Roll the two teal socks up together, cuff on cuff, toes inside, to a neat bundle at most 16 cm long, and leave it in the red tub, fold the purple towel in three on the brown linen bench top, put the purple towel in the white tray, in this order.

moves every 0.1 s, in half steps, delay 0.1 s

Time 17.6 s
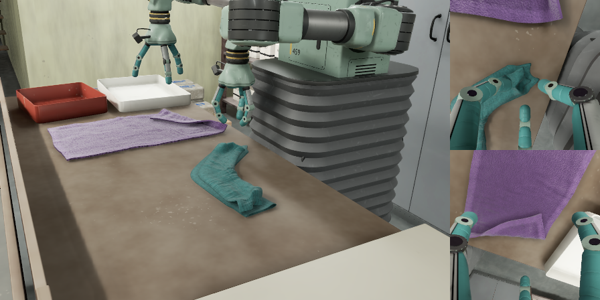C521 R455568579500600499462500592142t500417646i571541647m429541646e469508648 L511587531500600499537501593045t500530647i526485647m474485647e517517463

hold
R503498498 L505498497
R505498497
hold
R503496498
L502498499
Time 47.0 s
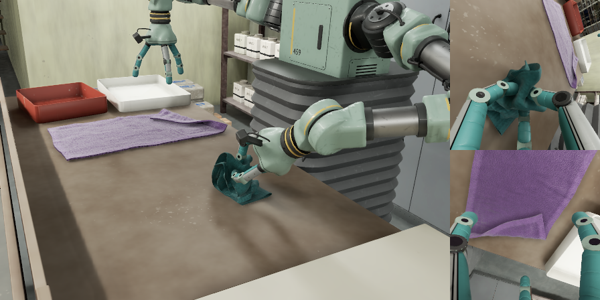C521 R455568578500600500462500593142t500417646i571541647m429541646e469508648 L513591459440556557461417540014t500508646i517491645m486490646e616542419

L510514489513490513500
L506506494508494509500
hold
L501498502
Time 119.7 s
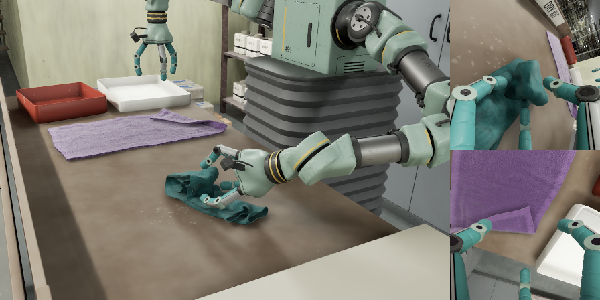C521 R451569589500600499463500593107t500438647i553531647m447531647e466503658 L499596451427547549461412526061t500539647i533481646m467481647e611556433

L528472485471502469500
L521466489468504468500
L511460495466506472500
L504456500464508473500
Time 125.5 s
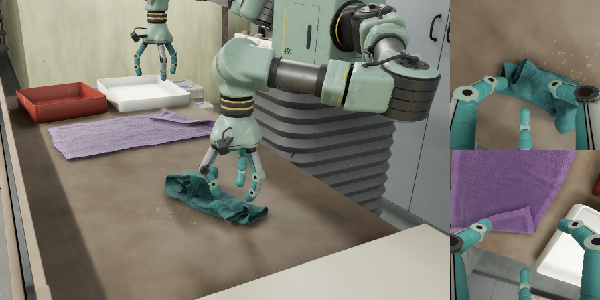C521 R451569589500600499463501593107t500438647i553531647m447531647e466504658 L510594439501600498403500474058t500537646i532481647m468481646e579540427

L506546498
L503526501
hold
hold
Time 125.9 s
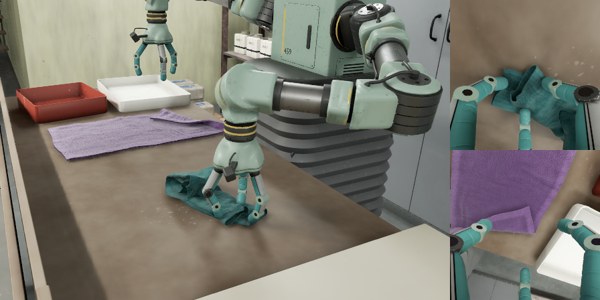C521 R451569589500600499463501593107t500438647i553531647m447531647e466504658 L511604438501600500405501469058t500537646i532481647m468481646e581545428

hold
hold
Lt500495500i495503499m503502500
hold
Li495503500
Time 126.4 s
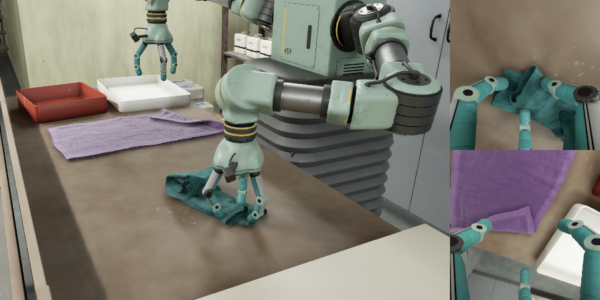C521 R451569589500600499463501593107t500438647i553531647m447531647e466504658 L511604438500600500405500469054t500534646i530483647m469482646e581545428

Lt500495500i496502500m503502500
L503502501i496502500m503502500
Lt500496500i496503500
L503504501t500496500i496503500m503502500
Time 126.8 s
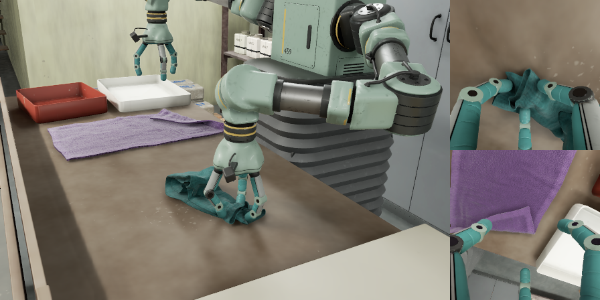C521 R451569589500600499463501593107t500438647i553531647m447531647e466504658 L511604438500600500405500469044t500529646i525485646m472483646e581545428

Lt500496500i496502500
L503502501t500496500i496502500m503502501
Lt500496500i496502500
Lt500496500i496502500m503502501
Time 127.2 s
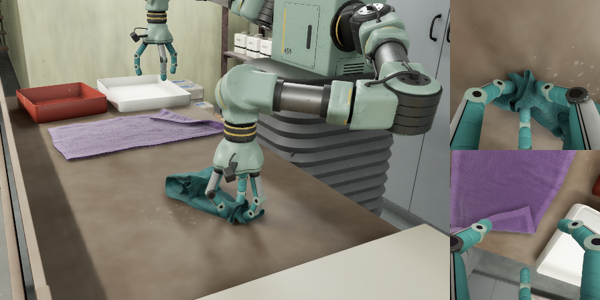C521 R451569589500600499463501593107t500438647i553531647m447531647e466504658 L511604438500600500405500469036t500524646i521488646m474485646e581545428

Lt500496500i496502500m504502500
Lt500496500i496503500m504502500
L503504501498500501500t500496500i496503500m504502500
Lt500496500i496503500
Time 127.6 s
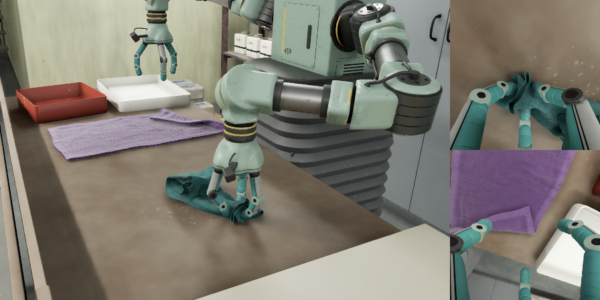C521 R451569589500600499463501593107t500438647i553531647m447531647e466504658 L511604438500600500405500469027t500519646i516491647m478487646e580545428

Lt500496501i495502500m503502501
Lt500496501i495502500
Lt500495500i495503500m503502501
Lt500494500i495503500m504503501
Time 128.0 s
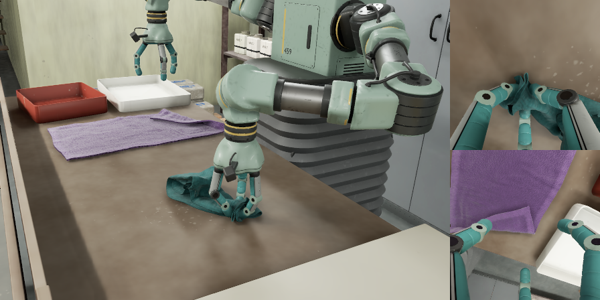C521 R451569589500600499463501593107t500438647i553531647m447531647e466504658 L511603438499600500405499469018t500515647i512493647m481488646e581545428

Lt500494499i495503499m504503500
L503504498t500494500i494504499m505503500
Lt500499499i493505499m505503500
Li498502499m505503500
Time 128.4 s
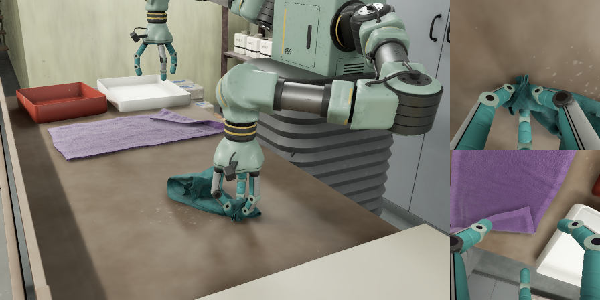C521 R451569589500600499463501593107t500438647i553531647m447531647e466504658 L510603438499600500405499469012t500511648i509493649m484490647e581545428

L503504501t500495498i495504497m502502499
L503504501t500489496i490507493m508505495
Lt500485493i483510489m513508492
Lt500483491i480513486m516510490
Li481513487
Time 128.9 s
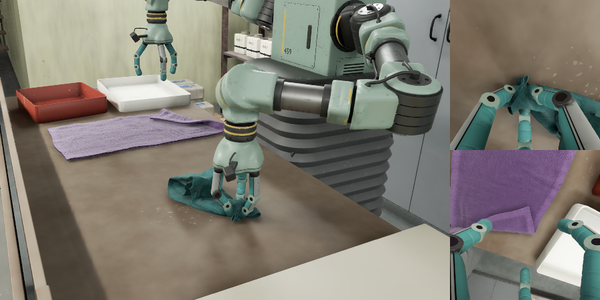C521 R451569589500600499463501593107t500438647i553531647m447531647e466504658 L510603438500600500405500469008t500510647i508493648m487491646e581545428

hold
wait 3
L495476508494500490500
L487454517486500481500
L476436529477500472500
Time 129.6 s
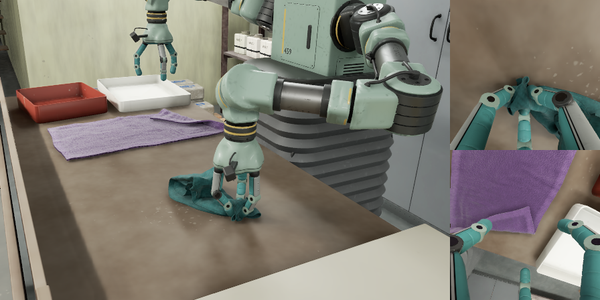C521 R451569589500600499463501593107t500438647i553531647m447531647e466504658 L511603438501600499405501469007t500510647i507493648m488491645e580545428

L470436538474500469500t500485492e387428519
L463442542470500467500e375416531
L461450543470500467500e371408543
L462462545470500467500e369414562
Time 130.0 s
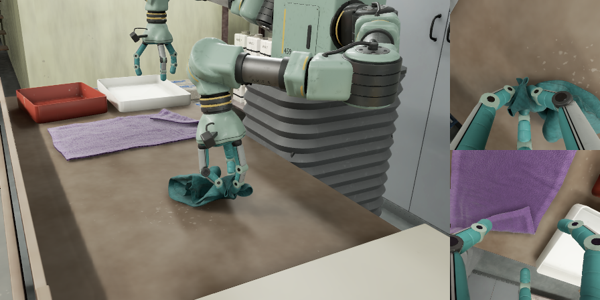C521 R451569589500600499463500593107t500438647i553531647m447531647e466504658 L505592444519597483406513468007t500510647i507493648m488491645e561533431

L461472546470500467500e373422576
L461486546470500467500e369442592
L459496544470500467500e377466601
L461506543471500469500e386486607
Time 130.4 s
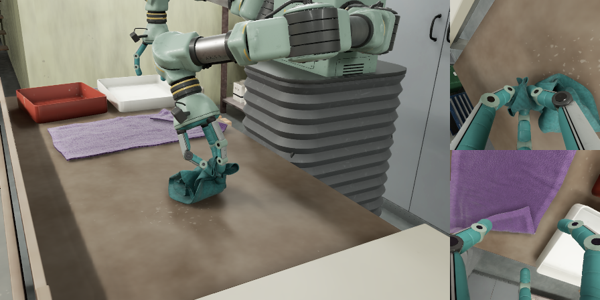C521 R451569589500600499463500593107t500438647i553531647m447531647e466504658 L498587451539585466411527464007t500509647i507493648m488491645e537518443

L465518541472500470500e400510608
L472524534478500476500
L479524527484500482500
L491514515
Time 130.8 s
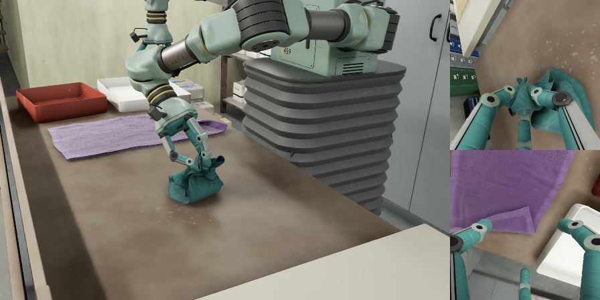C521 R451569589500600499463501593107t500438647i553531647m447531647e466504658 L491589459554569452417537458007t500509647i507493648m488491645e519518462

hold
L503500501
L504500500500500500500
hold
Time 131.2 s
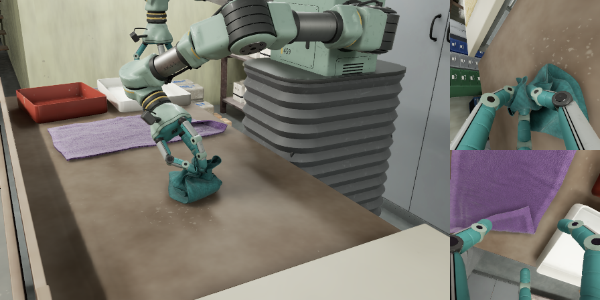C521 R451569589500600499463501593107t500438647i553531647m447531647e466504658 L490591460557565449418539457007t500509647i507492648m488491645e515520467

hold
hold
hold
hold
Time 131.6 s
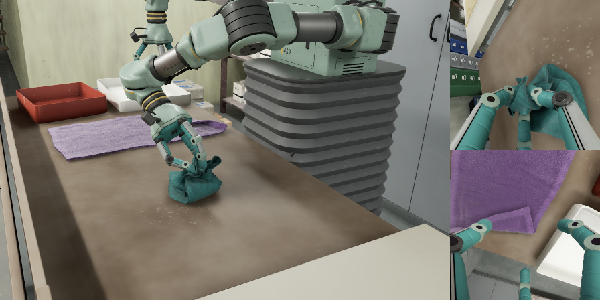C521 R451569589500600499463501593107t500438647i553531647m447531647e466504658 L490591461557564449419539457007t500509647i507492648m488491645e515520468

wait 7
L494502509501500502500
L486506518
L481508526502502503500
L482508523502502503500
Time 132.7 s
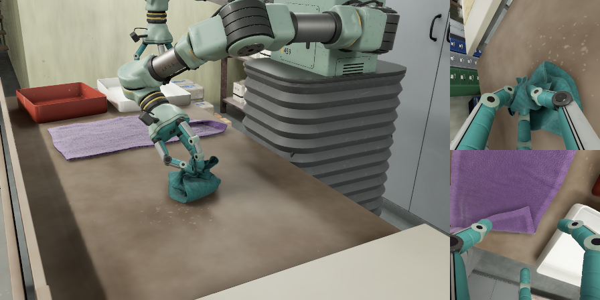C521 R451569589500600499463501593107t500438647i553531647m447531647e466504658 L488592463557565450418538457007t500509647i507492648m488491645e514521469

L488504515
hold
hold
hold
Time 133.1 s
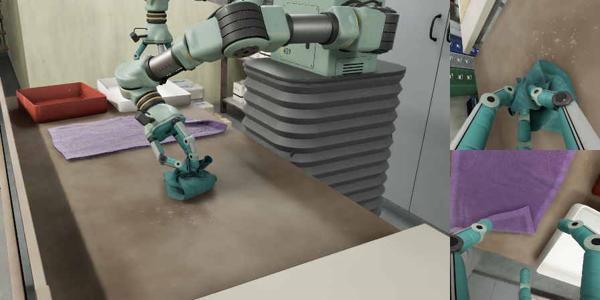C521 R451569589500600499463501593107t500438647i553531647m447531647e466504658 L485593465556566450417538458007t500509647i507492648m488491645e512522472

hold
Rt500497500i502502500m498501500 L504496500509500511500i482514487m513509492
Rt500489500i510506500m490505500 L503496498518500522500t500495496i492508492m506505496
Rt500481500i517510500m483509500 L505494497525500529500t500513500i510498498m492497500
Rt500487500i515508499m485508499 L505494497525500529500t500522500i522490499m482491501
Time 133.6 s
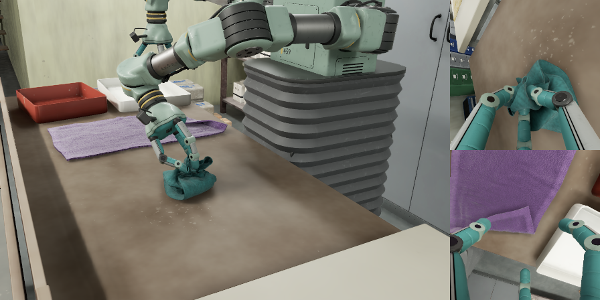C521 R451569589500600499463501593115t500434647i556533647m444533647e466504658 L485593465552572453415535460007t500510647i507493648m488491645e515521467

Rt500494500m492505499 L505494497525498529500t500523500i524488500m480490502
Rt500495500 L503494498525498529500t500516500m486493502
Rt500497500 L503496498527500528500t500507500i508496500m494497500
L503496498527500528500i502499500
